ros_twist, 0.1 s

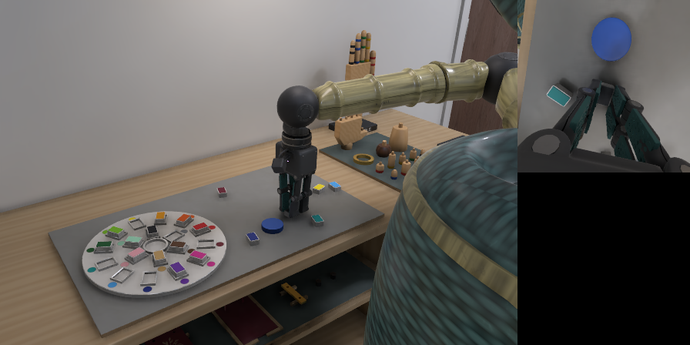R 612 -80 37, 0 0 -100, 99 17 0, 20. Camera -166 452 578, 78 -44 -44, -49 -87 0

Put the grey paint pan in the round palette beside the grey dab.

twist: {linear: {x: 0.004, y: 0.054, z: 0.067}, angular: {x: 0.00, y: 0.00, z: 0.04}}
gripper: {position: 0.016}
